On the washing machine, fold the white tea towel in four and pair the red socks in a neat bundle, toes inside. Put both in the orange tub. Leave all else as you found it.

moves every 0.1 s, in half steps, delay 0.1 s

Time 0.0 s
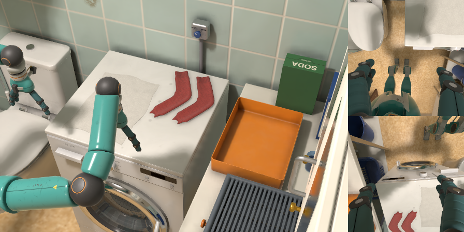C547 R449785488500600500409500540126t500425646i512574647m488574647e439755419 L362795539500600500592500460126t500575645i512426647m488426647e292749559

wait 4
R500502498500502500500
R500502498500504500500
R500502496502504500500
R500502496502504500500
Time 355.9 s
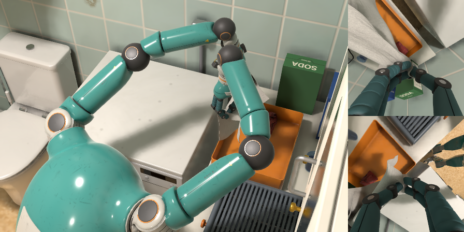C547 R538770504499600500410500456000t500486644i512501645m488503644e552736434 L556770549533594512465500594000t500515643i512503645m488502644e466736534

hold
hold
hold
hold
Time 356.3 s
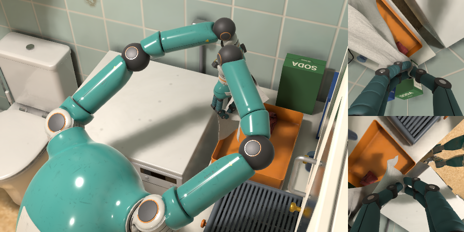C547 R538770504499600500410500456000t500486644i512501645m488503644e552736434 L556770549533594512465500594000t500515643i512503645m488502644e466736534

hold
hold
R480502501500494500500 L481502513503508508500
R458504507502486502500 L460502523501518516500
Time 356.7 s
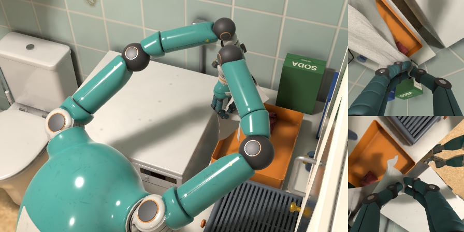C547 R538770504499600500410500456000t500486644i512501645m488503644e552736434 L556770549533594512466500594000t500515643i512503645m488502644e466736534

R439504514504478504500 L442502530502524522500
R429506517506474506500 L434504533502528526500
R427510515506474506500e493500517 L434508531502530528500
R429516515507472508500e495502512 L434514529500530530500
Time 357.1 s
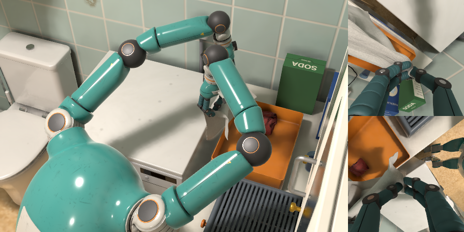C547 R523771507496600505420500440000t500486644i512501645m488503644e550736438 L542771554516598507487495599000t500515643i512502645m488502644e462735539

R433522515507472510500 L438520526500526530500
R437528513507472510500 L442528526498522532500
R441532512507472510500 L446532524498522532500
R445534512507474510500 L449534522498522532500
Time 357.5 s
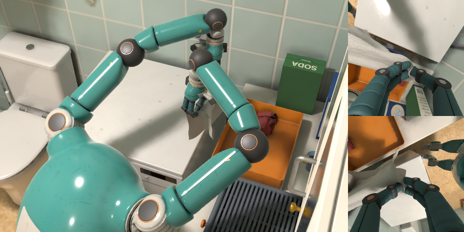C547 R511775510490599509432500427000t500486644i512501645m488503644e550738441 L530775558497600504504496600000t500515643i512503645m488502644e461736541

R453530511507476510500 L455530519500518528500
R463524509505482508500 L467524514501512520500
R476514504502490506500 L481514509501508512500
hold
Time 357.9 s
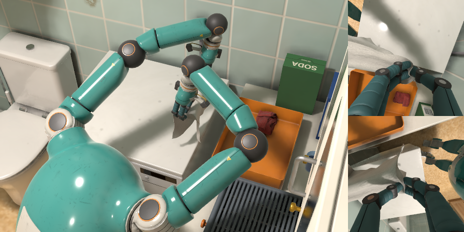C547 R502780513484598511443500418000t500486644i512501645m488503644e550742445 L521780561481598504516499599000t500515643i512503645m488502644e461739543

hold
R498504498500498500500
hold
hold
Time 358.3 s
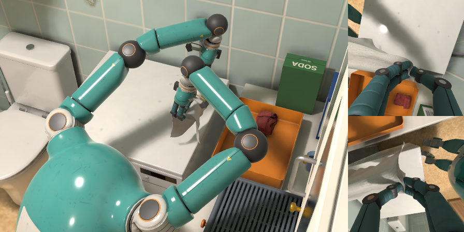C547 R502780513483598511444500417000t500486644i512501645m488503644e550743445 L521780561479598504517500599000t500515643i512503645m488502644e461739543

hold
hold
hold
hold
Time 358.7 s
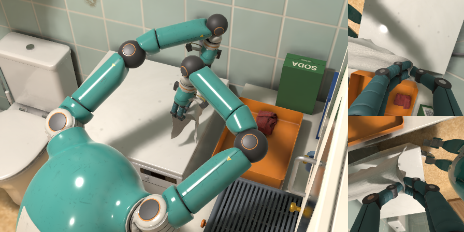C547 R502780513483598511444500417000t500486644i512501645m488503644e550743445 L521780561479598504517500599000t500515643i512503645m488502644e461739543

hold
hold
hold
hold
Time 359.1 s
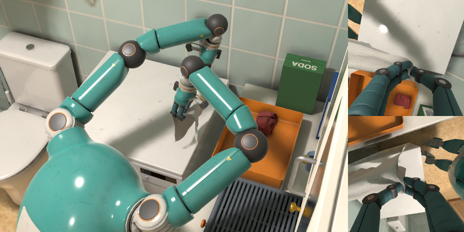C547 R502780513483598511444500417000t500486644i512501645m488503644e550743445 L521780561479598504517500599000t500515643i512503645m488502644e461739543

hold
hold
hold
hold
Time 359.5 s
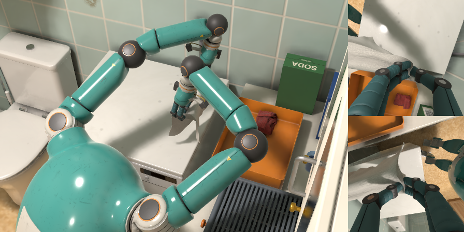C547 R502780513483598511444500417000t500486644i512501645m488503644e550743445 L521780561479598504517500599000t500515643i512503645m488502644e461739543

hold
hold
hold
hold
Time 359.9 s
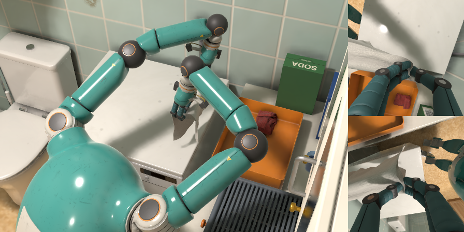C547 R502780513483598511444500417000t500486644i512501645m488503644e550743445 L521780561479598504517500599000t500515643i512503645m488502644e461739543

hold
hold
hold
hold
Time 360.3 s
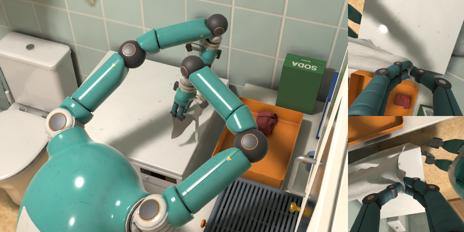C547 R502780513483598511444500417000t500486644i512501645m488503644e550743445 L521780561479598504517500599000t500515643i512503645m488502644e461739543

hold
hold
hold
hold
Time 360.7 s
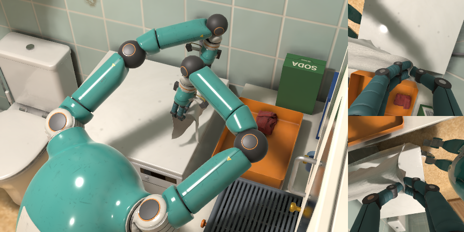C547 R502780513483598511444500417000t500486644i512501645m488503644e550743445 L521780561479598504517500599000t500515643i512503645m488502644e461739543

hold
hold
hold
hold
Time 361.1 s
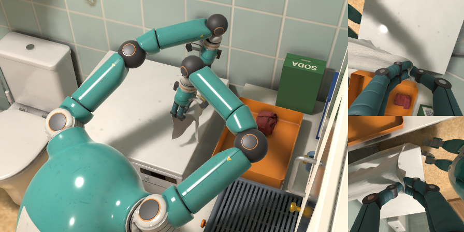C547 R502780513483598511444500417000t500486644i512501645m488503644e550743445 L521780561479598504517500599000t500515643i512503645m488502644e461739543

hold
R521504490498498496500 L522506496501500492500
R543508481493498492500e510496477 L545510485503500484500
R560512474491498491500 L562512476502500478500
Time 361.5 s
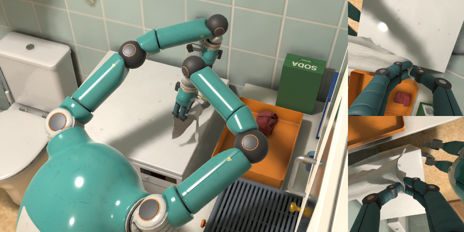C547 R505781512485598510444500417000t500486644i512501645m488503644e551743445 L523780560483598504517499599000t500515643i512503645m488502644e462740542

R568514471491498491500 L570516473502500474500
R564528473493496490500 L567530477502500476500
R553542478493494490500 L557544482503502482500
R531558488495494492500 L535558491499502492500
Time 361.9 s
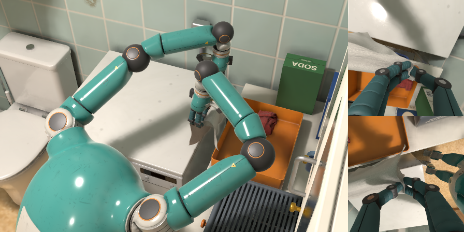C547 R518785506492600505445500416000t500486644i512501645m488503644e554744439 L537785554499600505517495598000t500515643i512502645m488502644e465741540

R514570493498494498500e515530491 L516568499498504502500
R502576498498492500500e514532495 L504576506498504506500
R494576498498492500500e510530501 L499576508497502508500
R476568506500494500500e503528516 L481566513496502506500
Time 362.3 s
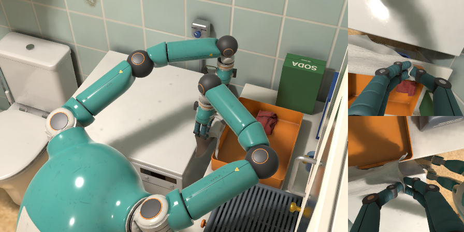C547 R521801505494600503449500414000t500486644i512501645m488503644e557751437 L540801553497600503519498598000t500515643i512502645m488502644e468750541

R457558515502496498500 L459556521496502506500
R437542522504498498500 L440540530494500504500
R426530525504498498500 L428530535494500502500
R422526526506498498500 L426524535494500502500
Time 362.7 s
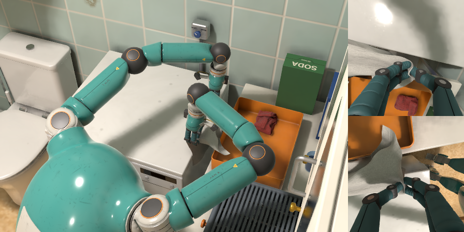C547 R512809509496600506450503413000t500486644i512501645m488503644e556754443 L530809557493600499520502598000t500515643i512503645m488503644e462751549

R422528528506498498500e470502554 L426524535494500502500
R420530528506496498500e462500557 L424528535492504501500
R416532528508494495500 L420534538490506501500
R416534530510492493500 L420534538490506501500e427506539
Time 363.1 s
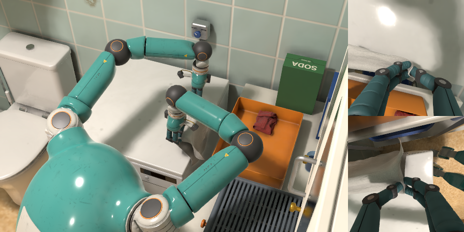C547 R495815515498600510452508413000t500486644i512501645m488503644e549755454 L514815564492599494522508597000t500515643i512503645m488503644e446751561

R418536528510492493500 L422536536490506501500
R427532523508492495500 L432530531492506501500
R439528520506494498500 L444526526492506501500
R449524518504496498500 L452524523494506500500
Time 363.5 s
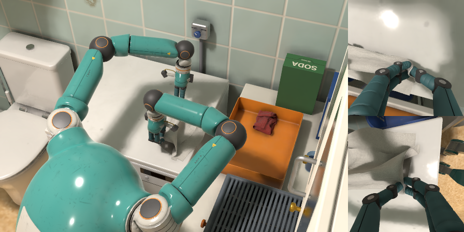C547 R480821521503599516456515411000t500486644i512501645m488503644e539757467 L499821570491599487525515596000t500515643i512503645m488503644e432753569

R451524516504496498500 L456522523496504500500
R451522516504496498500 L457520521498504500500
R453522515504494498500e460504529 L457520521496504500500
R457520513 L461520519496504500500
